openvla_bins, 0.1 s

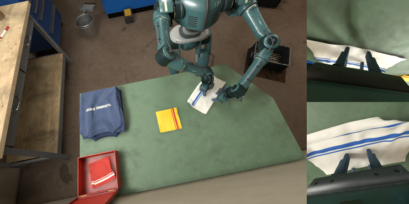R 378 -74 1113, 27 49 83, 59 -77 26, 50. L 433 -38 1092, -25 13 96, -59 76 -26, 48. Base. Camera 1843, -8 -38 -92

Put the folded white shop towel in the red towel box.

128 128 129 128 128 128 112 128 128 128 128 128 128 112 128 128 128
